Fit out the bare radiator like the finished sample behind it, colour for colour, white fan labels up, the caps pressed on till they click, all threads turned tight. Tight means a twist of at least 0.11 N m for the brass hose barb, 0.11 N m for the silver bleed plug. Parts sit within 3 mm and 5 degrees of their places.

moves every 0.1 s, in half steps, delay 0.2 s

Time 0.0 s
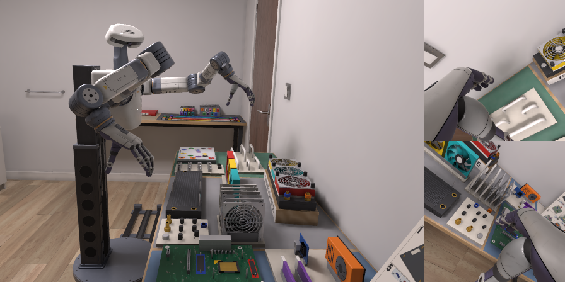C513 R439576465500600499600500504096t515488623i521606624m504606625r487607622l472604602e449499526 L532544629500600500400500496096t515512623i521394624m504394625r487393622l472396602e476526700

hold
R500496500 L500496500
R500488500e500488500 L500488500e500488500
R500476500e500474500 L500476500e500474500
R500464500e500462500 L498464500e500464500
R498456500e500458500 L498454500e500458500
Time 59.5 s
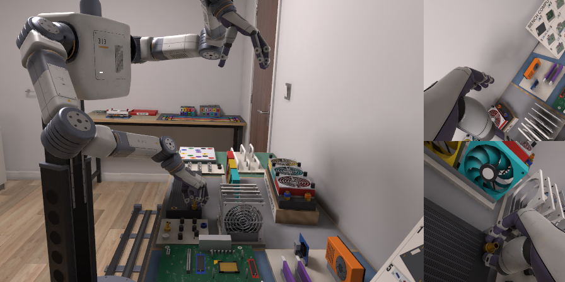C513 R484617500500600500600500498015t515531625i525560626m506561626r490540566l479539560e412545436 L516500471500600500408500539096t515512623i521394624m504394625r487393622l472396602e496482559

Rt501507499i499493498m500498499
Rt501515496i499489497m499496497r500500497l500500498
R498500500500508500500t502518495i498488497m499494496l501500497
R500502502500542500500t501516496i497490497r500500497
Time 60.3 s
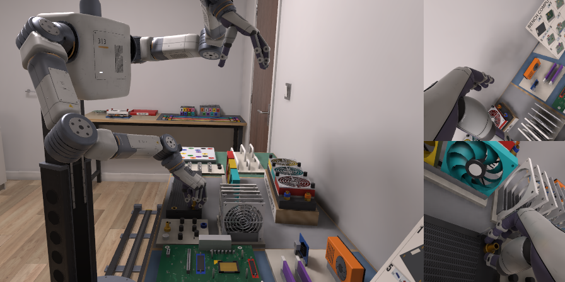C513 R485617501500600501592501460011t513532624i525558626m506558625r490540562l479540556e412553447 L516500471500600500408500539096t515512623i521394624m504394625r487393622l472396602e496482559

R500502500498604500500t506522492i497487495m500491496l500500498
R502502500500602500500r500501498l500501498
R500502500500594500500r500501498l500501498e534504589
R500502502498562502500
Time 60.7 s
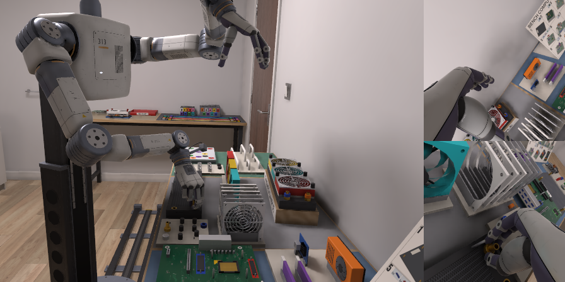C513 R485617501500600501539500408010t513532624i525557626m506558625r490540558l479540553e416560469 L516500471500600500408500539096t515512623i521394624m504394625r487393622l472396602e496482559

R502502500498524502500
R500502500500504500500r499501499l500501499
hold
Rt505516495i497490497m500493497r500501500
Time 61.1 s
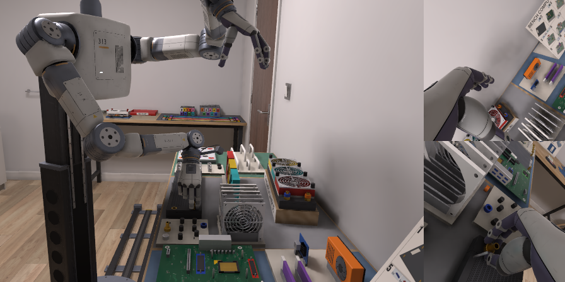C513 R485617501500600500503500400010t513533624i525557626m506558625r490541557l478541551e419559476 L516500471500600500408500539096t515512623i521394624m504394625r487393622l472396602e496482559

R502502500500496500500t502505499i499497499m500498499r501500500l500499500
R502502500500486500500t500499500i500501500m500501500
R502500500500456500500t500497500i500503500m500503500r500499500e490496454
R502500498500424500500t500495500i500504500m500505500
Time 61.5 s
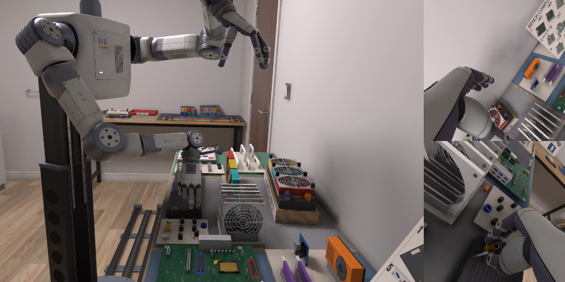C513 R485617501500600500506500400012t513532624i525558626m506559625r491542556l478541551e419559475 L516500471500600500408500539096t515512623i521394624m504394625r487393622l472396602e496482559

R500500498500408500500t501494500i500509499m500506500r500499504l501498502
R500498498500408500500t501498500i499506499l501499505e480476407
R500498500500408500500t501501500i499503499m500502500r500500507
R500498500502408500500t501502500l500500503e486460411
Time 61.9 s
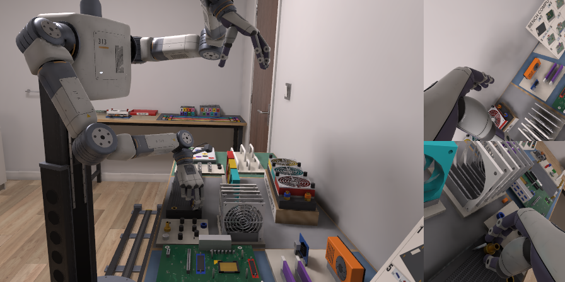C513 R485617501500600500557500418024t514526624i525565626m506565625r491540559l478540552e415556457 L516500471500600500408500539096t515512623i521394624m504394625r487393622l472396602e496482559

R500502500502406500500i499499500r499500504l500500502
R500502498500414500500l500500502e493450426
R500500498500446500500r500500502
R500498500502480500500r500500501l500500502
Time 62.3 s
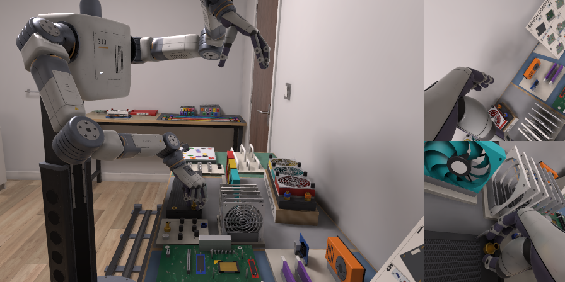C513 R484618501500600500596500472023t514528624i524566625m506566625r490540565l478539557e413547440 L516500471500600500408500539096t515512623i521394624m504394625r487393622l472396602e496482559

R500500502
hold
hold
hold
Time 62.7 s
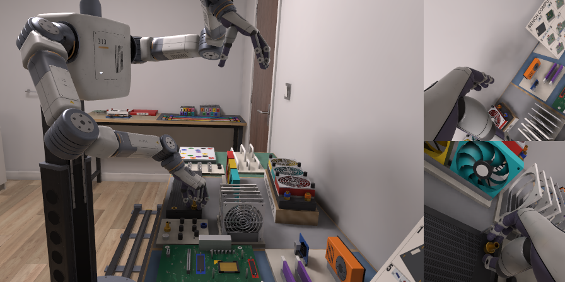C513 R484617501500600500599500488023t515528624i524566625m506566625r490540566l478539559e413546438 L516500471500600500408500539096t515512623i521394624m504394625r487393622l472396602e496482559

R502500498
hold
R502500500
hold
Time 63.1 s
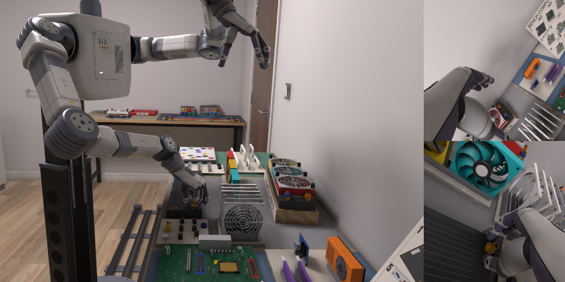C513 R484617500500600500599500487023t515528624i524566625m506566625r490540566l478539559e413546438 L516500471500600500408500539096t515512623i521394624m504394625r487393622l472396602e496482559

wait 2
Rt500505500i500495500m500495500
hold
Ri500495500m500495500
Rt501499500i500495500m500495500
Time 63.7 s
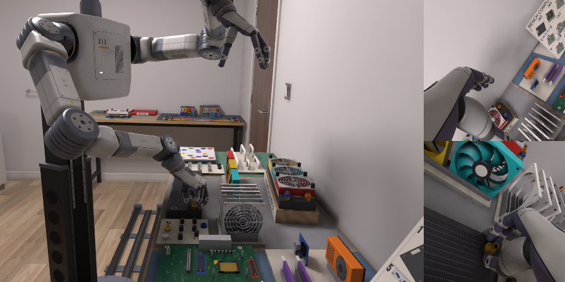C513 R485617500500600500599500487017t514530625i524562626m506562625r490540566l478539559e413546438 L516500471500600500408500539096t515512623i521394624m504394625r487393622l472396602e496482559

Ri500494500m500495500
Ri500500499m500494500
R498502500500498500500t500506499i499497499m500498499
R498502500t501515496i499494498m500496497r500500498l501500499
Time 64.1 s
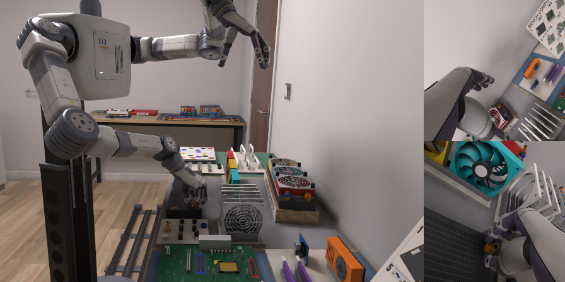C513 R485617500500600500599500487015t515528625i524559626m506557626r490540566l478539559e413546438 L516500471500600500408500539096t515512623i521394624m504394625r487393622l472396602e496482559

Rt502518495i499491497m500495496r500500497l501500497
Rt502516495m500494497r500500497
R500500500500522500500i498491497m500493497r500500497l501500498
R500500500500560500500r500500497l501501498
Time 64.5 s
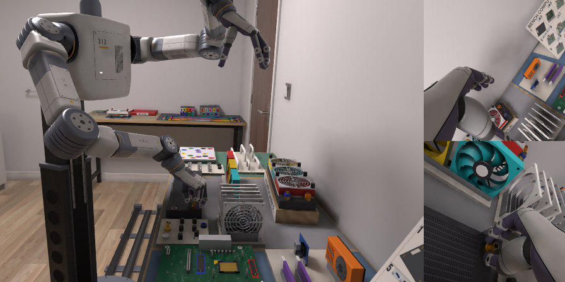C513 R485618500500600500599500488011t515532624i525559625m506558625r490540563l479540557e413545438 L516500471500600500408500539096t515512623i521394624m504394625r487393622l472396602e496482559

R500500502500586500500m499493497l500500498e507546572
R500500502500594500500t502517495i498491497r500500497l500500498
R502500502500596500500t503519494i498490496m499492496l500500498
R502500500500598500500t503521493i498489496m499491496r500501497l500501498e522532595
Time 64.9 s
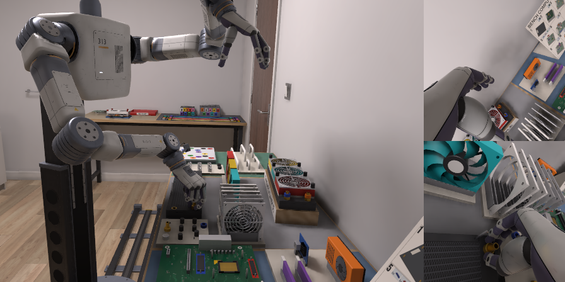C513 R485618500500600501579500439011t514531624i524559626m506558625r490540560l479540554e413554451 L516500471500600500408500539096t515512623i521394624m504394625r487393622l472396602e496482559

R502500500498596500500t504522492l500501498
R502500500498596500500m500491496
R502500502500576500500t506522492r500501499l500501499
R502500500500536500500
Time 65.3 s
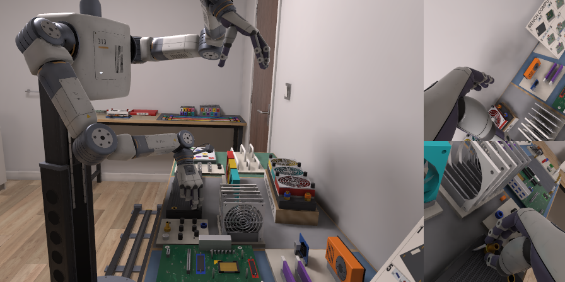C513 R485618501500600500520500402010t512532624i525558625m505557625r490541557l478541552e417560471 L516500471500600500408500539096t515512623i521394624m504394625r487393622l472396602e496482559

R504500500500510500500
Rt506521493i497488496m499490495r499501499
R504500500
R504500500500496500500t503511497i498494498m500495498e506494494
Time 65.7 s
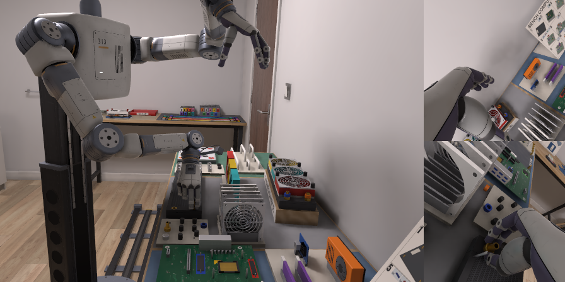C513 R484618501500600500503500400010t513532624i525558625m506557625r490542556l478542551e419560476 L516500471500600500408500539096t515512623i521394624m504394625r487393622l472396602e496482559

R504500500500492500500t500501500i500500499m501500500r501499501
R504500500500472500500t500498500i500502500m501503500
R504498500500436500500t500496500i500504500m500504500
R502498500500410500500t501495500i500507500m500507500r500500502l500499501e480488411
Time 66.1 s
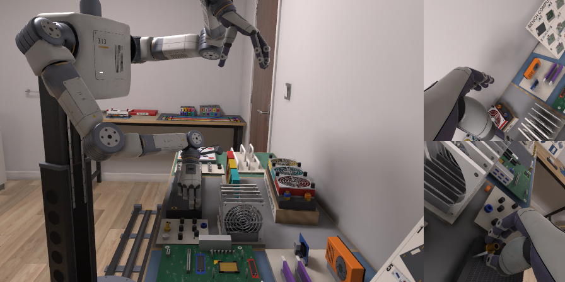C513 R485618501500600500512500401014t513530624i525560625m506559625r491541557l478542551e418559473 L516500471500600500408500539096t515512623i521394624m504394625r487393622l472396602e496482559

R500498498500404500500i500506500m500507500r500499504l500500503
R498500498502402500500t501500500i499503500m500504500l500499503
R498500500502400500500m500501500r499499506l501497504e482460403
R498500500500402500500t501502500m500499500l501498504
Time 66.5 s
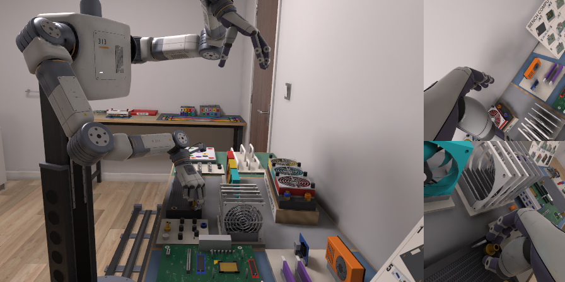C513 R485617500500600500572500431025t514526624i524566626m506567625r491540560l478541554e414555454 L516500471500600500408500539096t515512623i521394624m504394625r487393622l472396602e496482559

R500502498500402500500t501501500r500501503l501499503e494444416
R500502500502424500500r500500502
R502500498502464500500r500500501l500500502
R502500500502490500500r500500501
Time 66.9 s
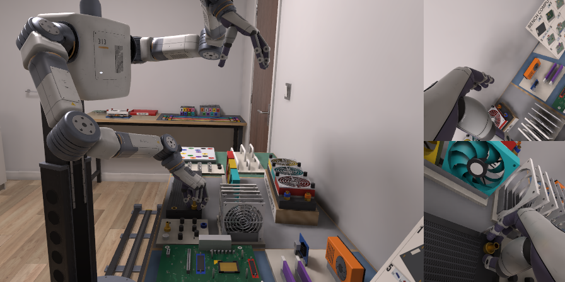C513 R484618500500600499600500491023t515528624i524566625m506566625r490540565l479539558e413545438 L516500471500600500408500539096t515512623i521394624m504394625r487393622l472396602e496482559

hold
hold
Rt500505500i500495500m500495500
hold
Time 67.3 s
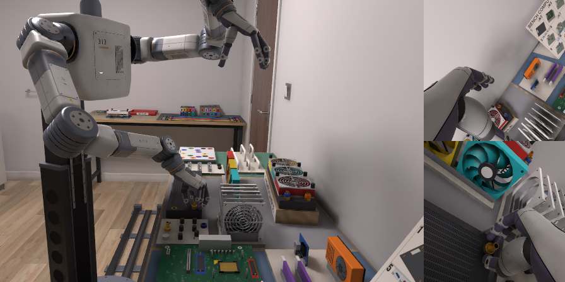C513 R485618500500600500600500496023t515528624i524566625m506566625r490540566l479539559e413544437 L516500471500600500408500539096t515512623i521394624m504394625r487393622l472396602e496482559

Rt500505500i500494500m500495500
Rt500499500i500494500m500495500
R500500500i500499500m500495500
Rm500495500
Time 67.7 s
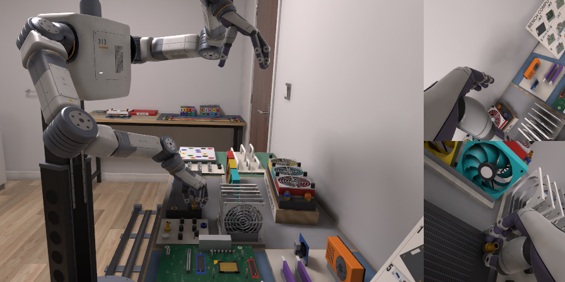C513 R485618500500600500600500495015t515530625i524561626m506560625r490540566l479539559e413544437 L516500471500600500408500539096t515512623i521394624m504394625r487393622l472396602e496482559

Rt501511497i499494498m500498498r500500499
Rt501517495i499491497m500496497r500500497l501500498
R498500500500522500500t501518495i498491497m500495497
R500500500500562500500i498491497r500500497l501500497e500538546
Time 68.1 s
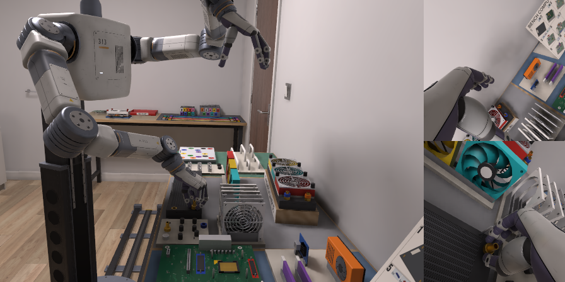C513 R485618500500600500600500495012t515531624i524560626m506558625r490540565l479539559e413544437 L516500471500600500408500539096t515512623i521394624m504394625r487393622l472396602e496482559

R502500502500590500500t502515496i498490497m499494497r500500497
R502500502500600500500r500500497l500500497e512550588
R502500500500600500500t504518495m499493497r500500497
R502500500498600500500t505520493i498490496m500492496r500500497l500501498
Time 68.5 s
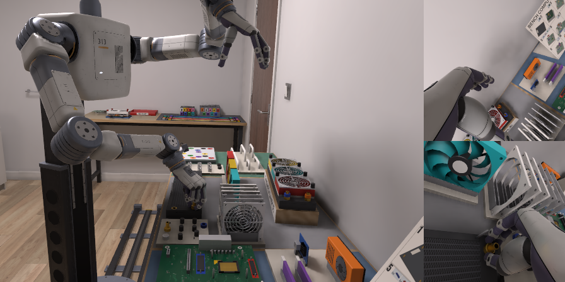C513 R485618501500600501581501442011t513532624i524558626m506558625r490540561l479539555e413554450 L516500471500600500408500539096t515512623i521394624m504394625r487393622l472396602e496482559

R502500500498600500500t506522492i498489496m500491496r500501497l500501498e526524601
R502500500498602500500l500501498
R502500500500580500500t506522492
R502500500500538500500r499501499l500501499
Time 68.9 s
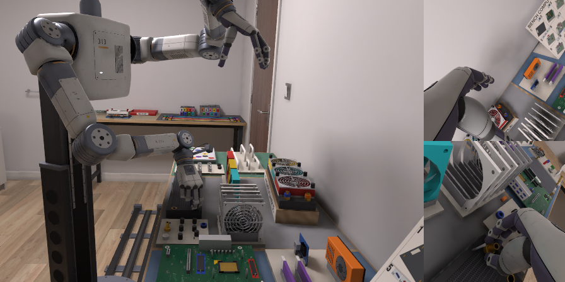C513 R484618501500600500521500402010t513532624i525558625m506558625r490541558l479540552e417559471 L516500471500600500408500539096t515512623i521394624m504394625r487393622l472396602e496482559

R502500500500510500500
hold
Rt507518494i497490496m500492496r500501499l500501499
Rt506515495i497492497m500494497
